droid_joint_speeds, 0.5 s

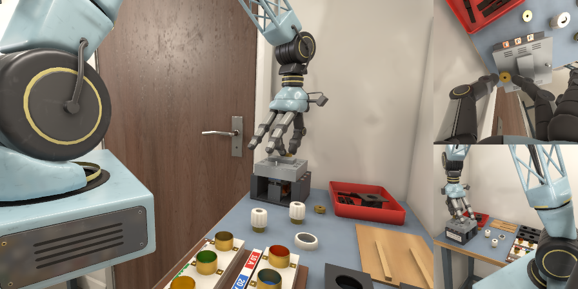R joints -30 25 -27 111 15 49 167, 640 78 137, -3 0 -100, -99 -12 3, 25, tips 0 -26 176, 30 124 157, 0 23 178, -30 124 157. Torso joints 480. Camera 88 -397 264, 53 83 -17, 84 -54 0

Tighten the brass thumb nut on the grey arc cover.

[0.19, -0.04, 0.26, 0.00, -0.21, -0.02, -1.08, 0.84, 0.000, 0.000, 0.000, 0.000, 0.000, 0.000, 0.000, 0.000, 0.000, 0.000, -0.002, 0.002, 0.000]
